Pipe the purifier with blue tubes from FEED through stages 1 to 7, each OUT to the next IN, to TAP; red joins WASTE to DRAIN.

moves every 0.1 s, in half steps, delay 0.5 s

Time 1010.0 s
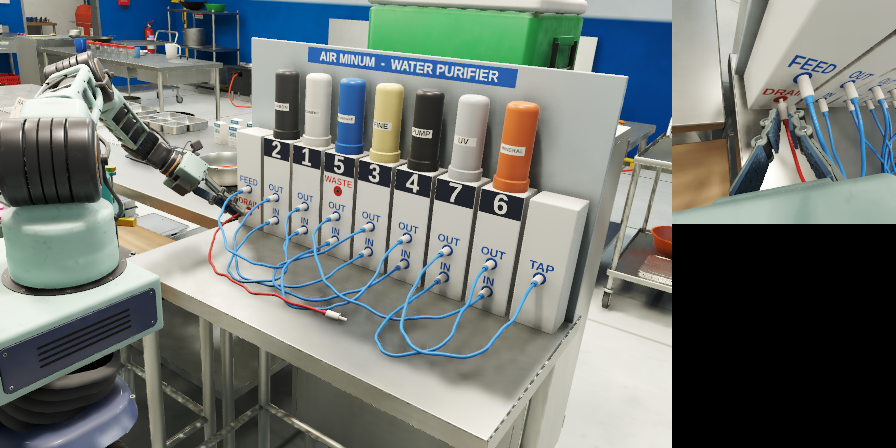C521 R441629597576563519563439452013e389541508

R534494522505496493500
R539494526507496494500
R544492530
R540492524507498494500
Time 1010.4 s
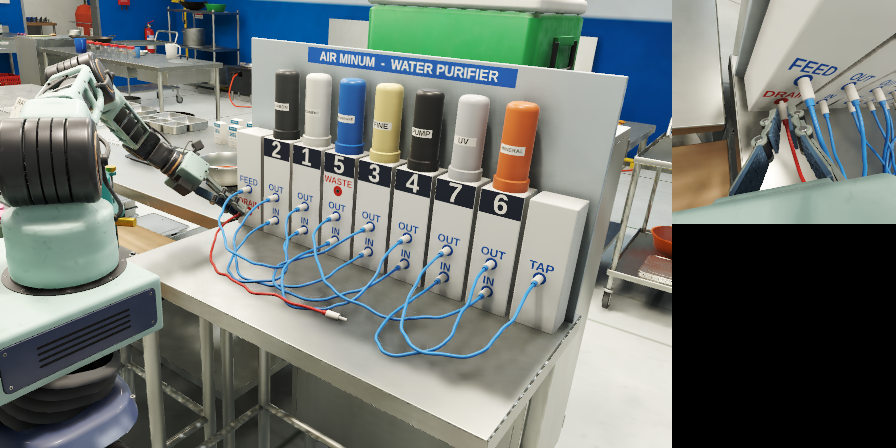C521 R441629597576563519563439452013e390541508

R503504503500500500500
hold
hold
hold
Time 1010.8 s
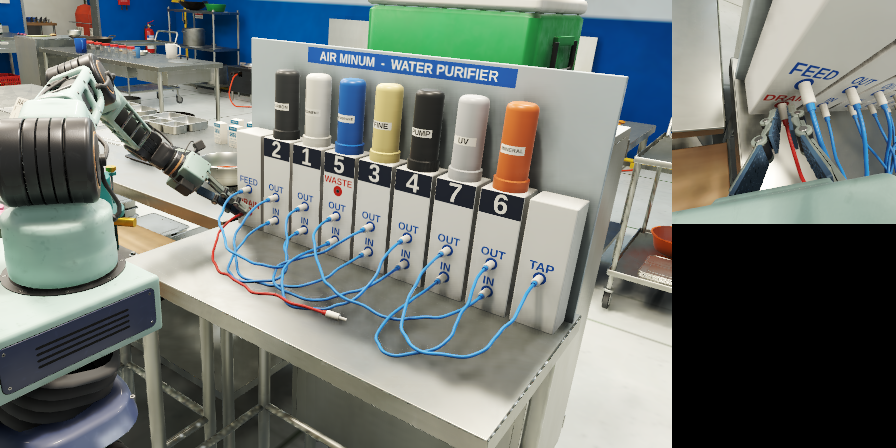C521 R442629598576562520563439452013e390542508

hold
R506504502
R504504501498500499500
hold
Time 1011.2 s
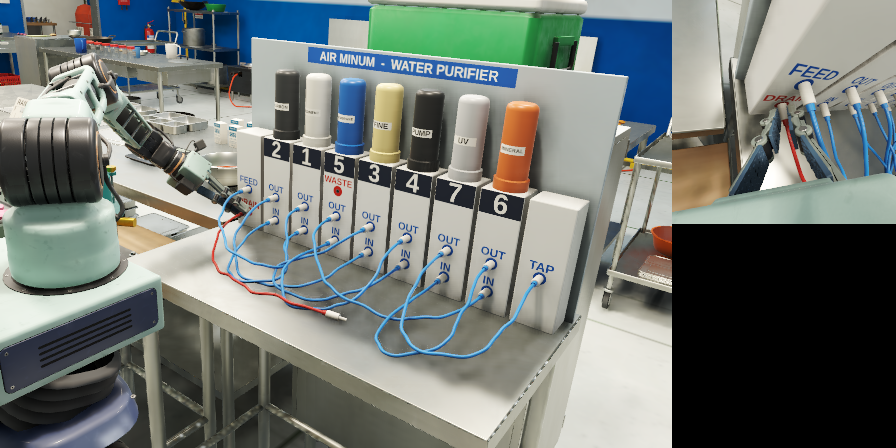C521 R442629598575563520563439452013e391542508

R504504500
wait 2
R504504501499500502510
R502502501500500500508
R486488499500500500500
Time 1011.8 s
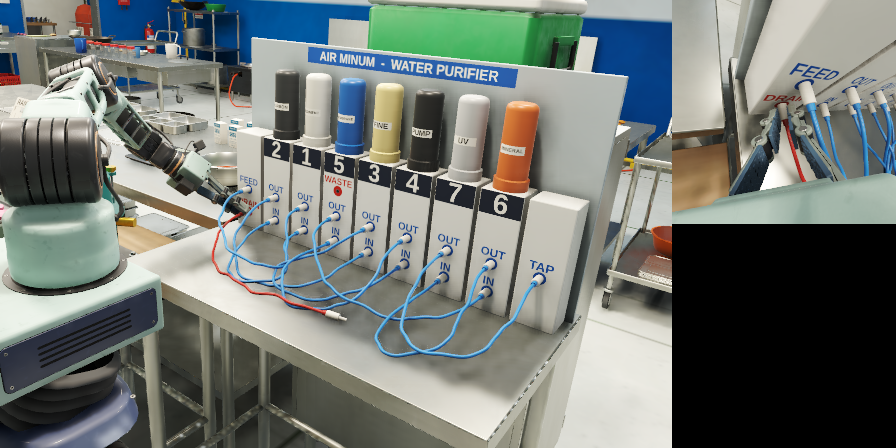C521 R442629598576562519563439452013e391542508

R464470493
R455456489502502501500
R454450486502506501500
R456434485505514504500
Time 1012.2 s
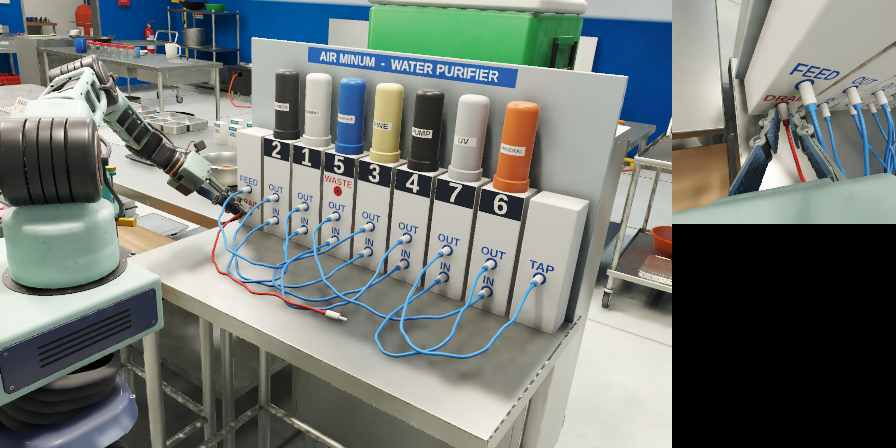C521 R443630598576563519563439452021e391542508

R455418483510522508500
R465412474513528510500
R478420462514532508500
R512450440512532507500
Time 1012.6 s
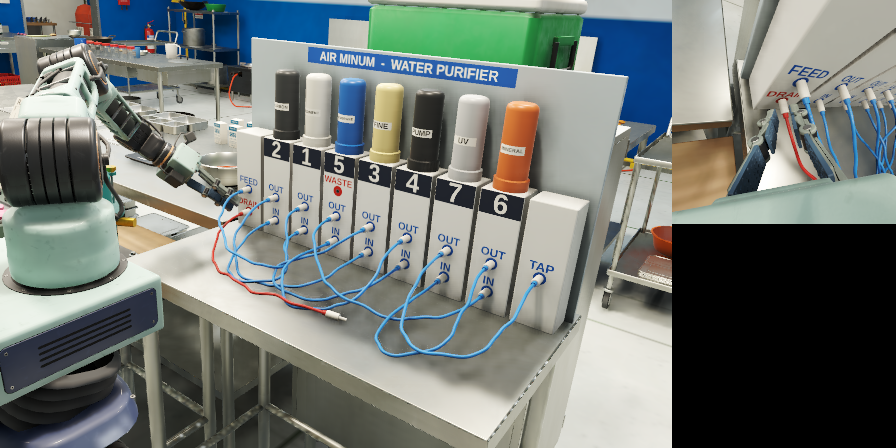C521 R436623597576563519562439451021e387538507

R547482424512530509500
R566498414512530509500
R566506414512528509500
R563510415512528507500
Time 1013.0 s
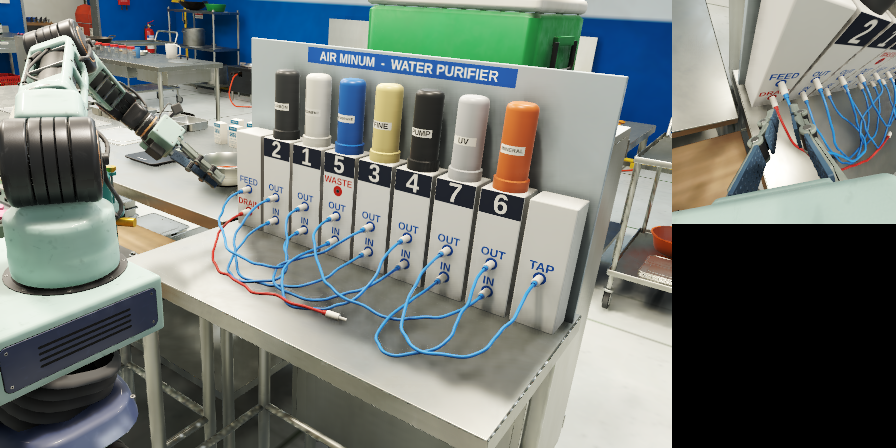C521 R427606592575566512556447436021e384528504

R564512413512528507500
R566512414512528509500
R565512416512528509500
R565510416512528507500
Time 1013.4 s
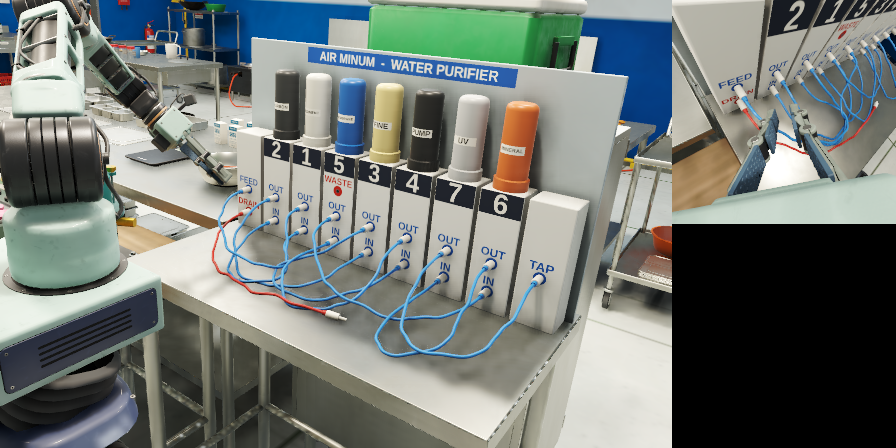C521 R437602576572570502543457421021e385513498

R563510415512528507500
R563510415512528509500
R565512416510526508500
R565512416510526508500
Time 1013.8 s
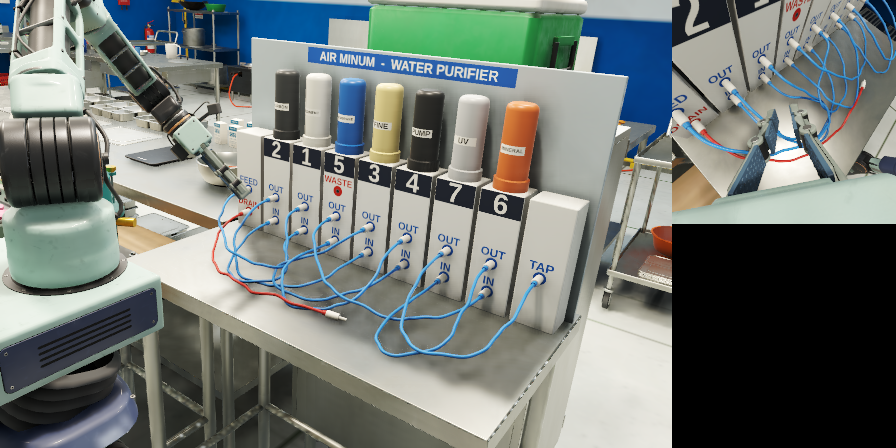C521 R451604557567574495528468410021e389501492

R566512414512528509500
R565510416512528507500
R566512414512528507500
R563512415512526507500
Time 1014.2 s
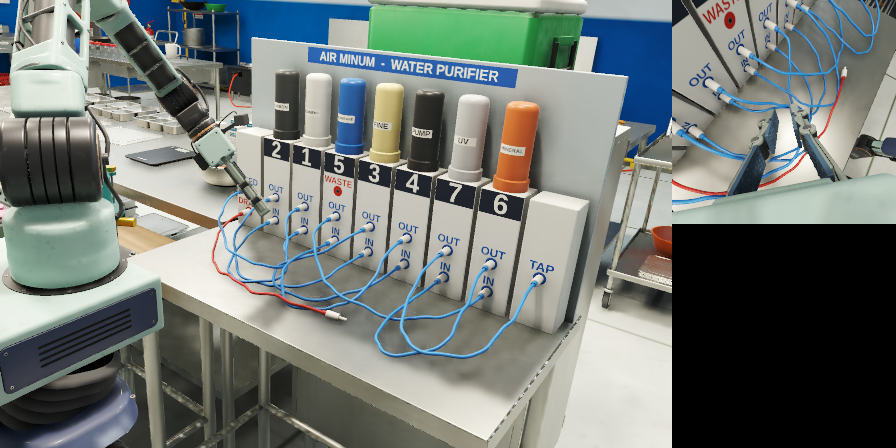C521 R465606539561578489510478403021e395493488

R566512414512528509500
R562522419512528509500
R558534424512526507500
R553550430512526507500
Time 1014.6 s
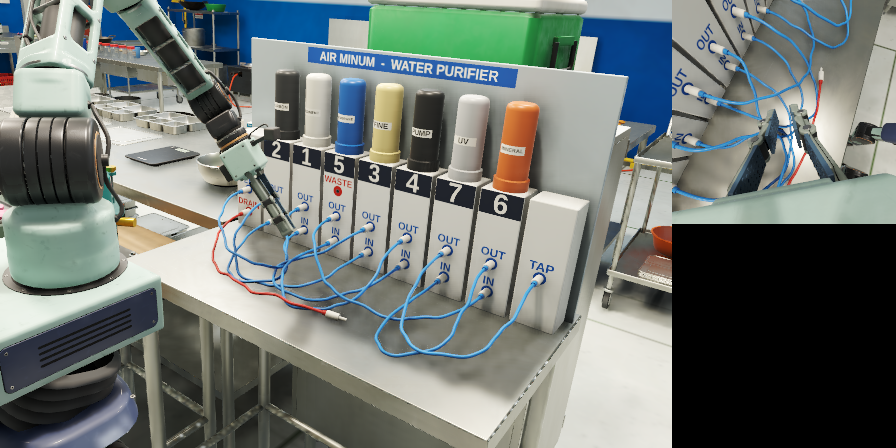C521 R479609520554583484491487401021e403487484

R543562444510524506500
R528560466507516505500
R512548485
R502528494
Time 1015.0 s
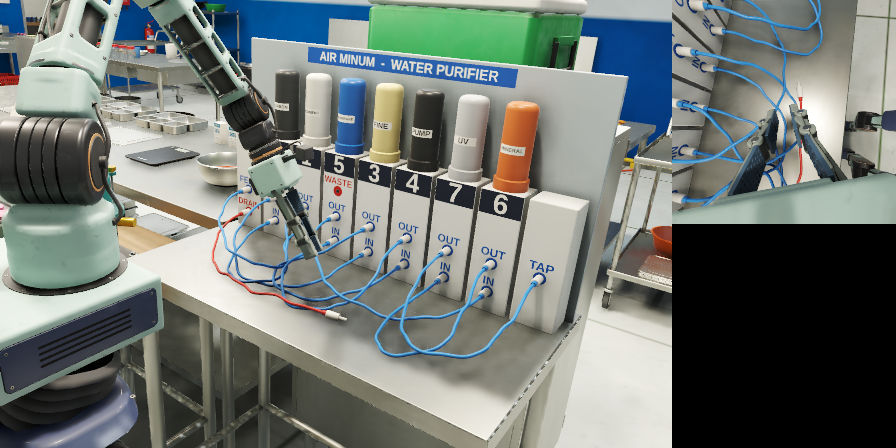C521 R493613502545588482471495404021e414484482

hold
hold
hold
hold
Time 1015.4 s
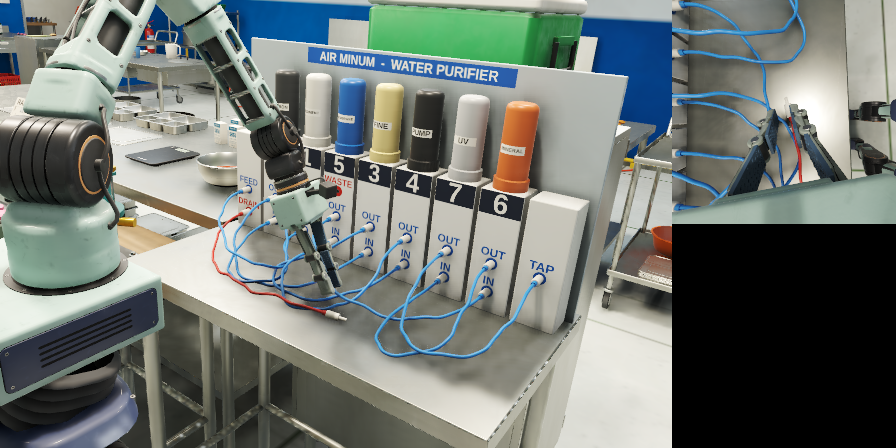C521 R501625492538591482458500409021e428489485

hold
R499500502
hold
hold
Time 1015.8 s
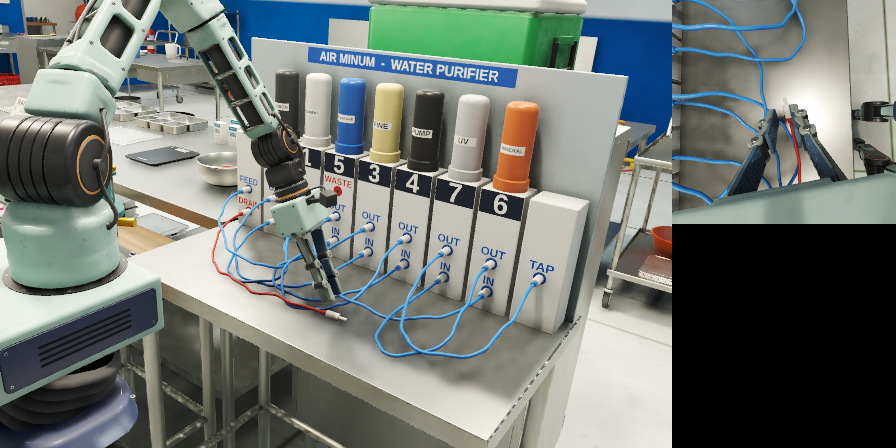C521 R501628491538591482458500409021e429491487

hold
R505516493503500503500
R511530487504498506500
R514534486503496508500
R511530489
R507526494501498503500
R503522497
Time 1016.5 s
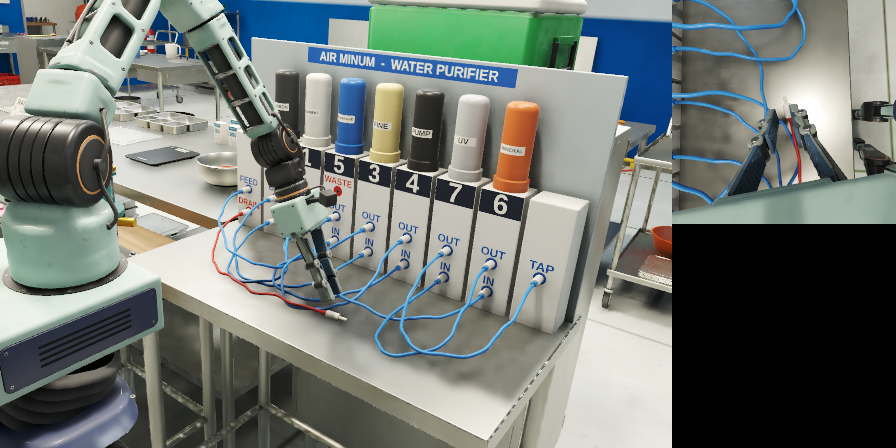C521 R501628492538591482458500409021e429491487

R503514499
R500504500
R492500505500500500497
R482500508500500500479
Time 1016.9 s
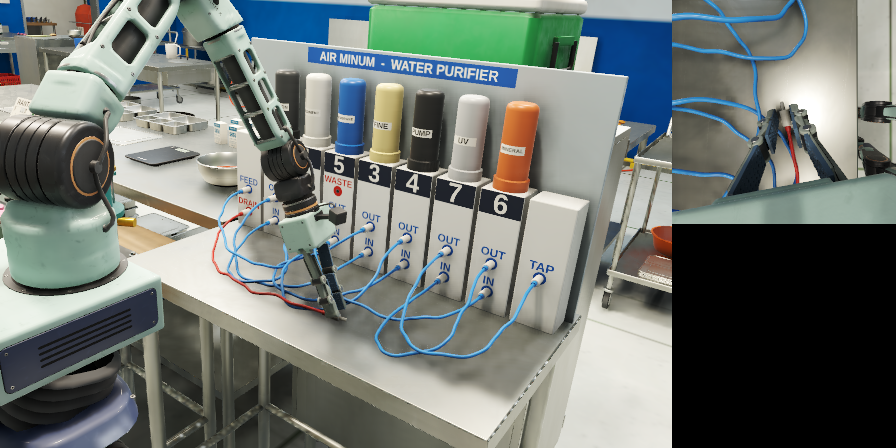C521 R504635489535593485460500409021e437493487

R484500507
hold
hold
hold
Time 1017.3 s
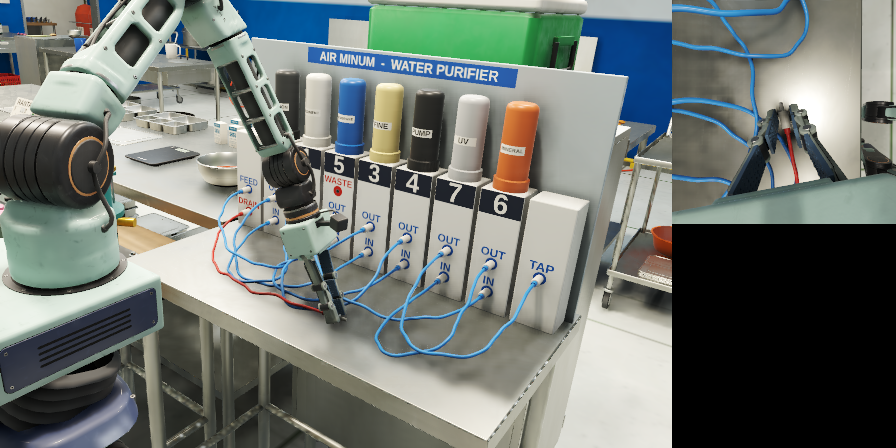C521 R504637489534593485460500408021e439495488

hold
hold
hold
R498472499500490500500
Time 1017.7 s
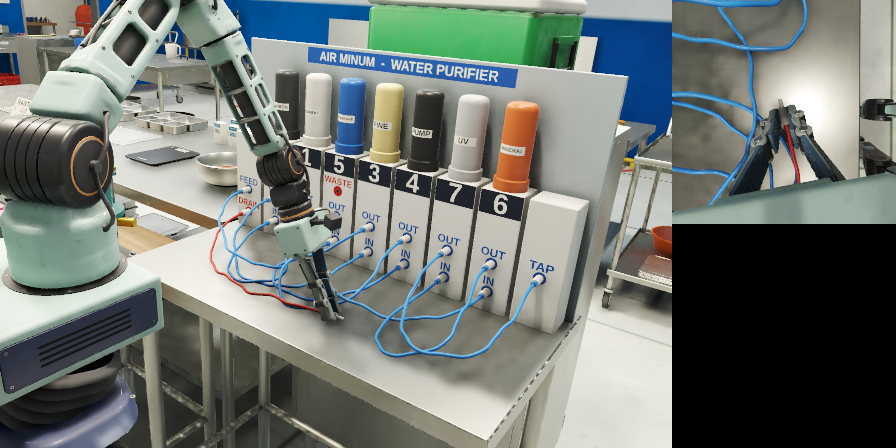C521 R502637490535593485460500408014e436495489

R493442497500480500500
R479422494501472498500
R464416493501466498500
R448416495498464499500
R438420495498464499500e444430407
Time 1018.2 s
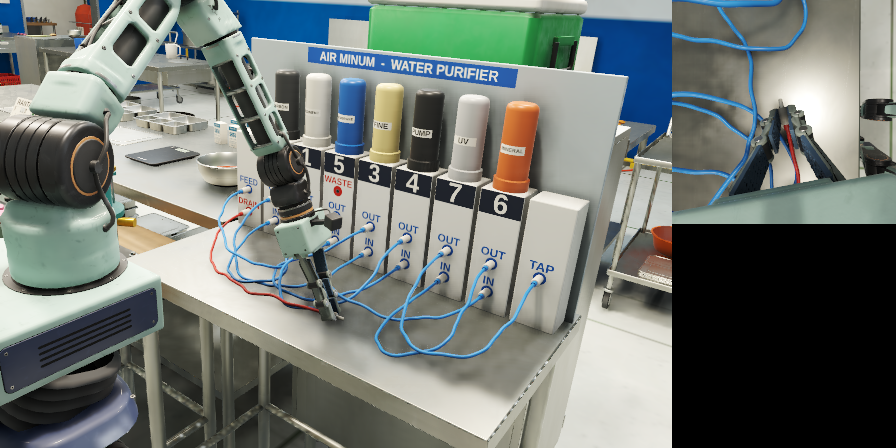C521 R501637490534593485461500408013e436495489

R435422507499464497500e449438401
R442424522499464497500e461450401
R452428546498462499500e479462410
R463432563500462500500
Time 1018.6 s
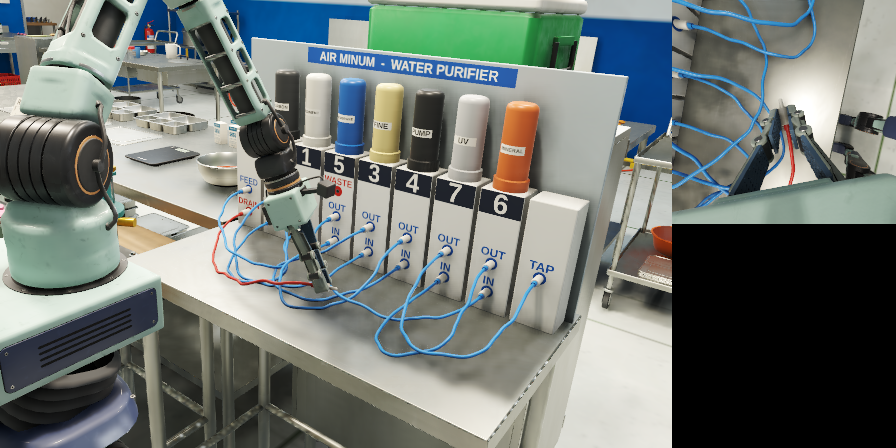C521 R496620489538592494482501402013e429482477

R475438576500462500500
R485446582501462498500
R500460588501462498500
R514472591501462498500
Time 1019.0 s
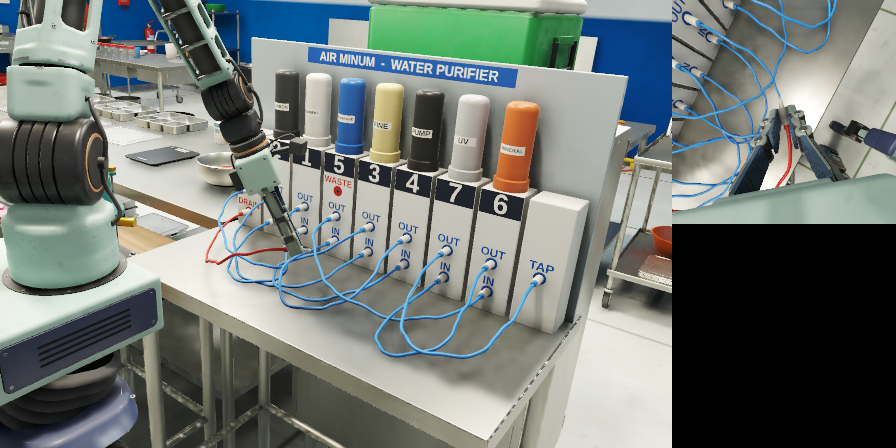C521 R484605491540592504507501400013e418468456

R530484593501462498500
R540492595503462499500
R547498595503462499500
R548500592501462498500
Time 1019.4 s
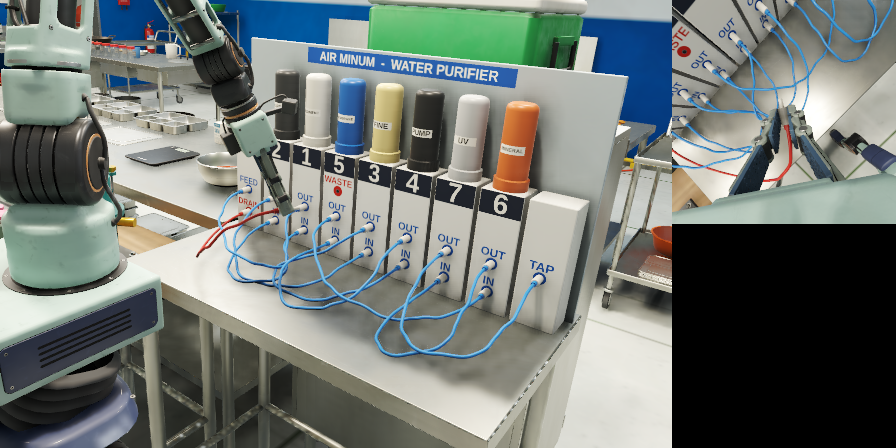C521 R478590509537591516538501408013e418464444

R548504585501464498500
R545510571503470499500
R534522552503482499500
R523534535
